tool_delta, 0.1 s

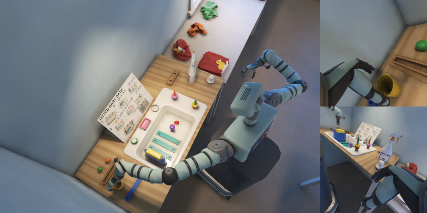R 547 1387 960, -11 90 -42, -97 0 24, 56, tips 13 5 105, 18 73 105, 4 73 106. L -389 1417 216, 0 100 0, 69 0 72, 74, tips 13 4 105, 18 -83 106, 4 -83 106. Base. Camera 1597, -7 88 47, 100 8 0

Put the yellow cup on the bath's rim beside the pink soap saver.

R500500500500500500501t500500500i500500500 L501500524500500500497t500497500i500502500m500502500 B500500500
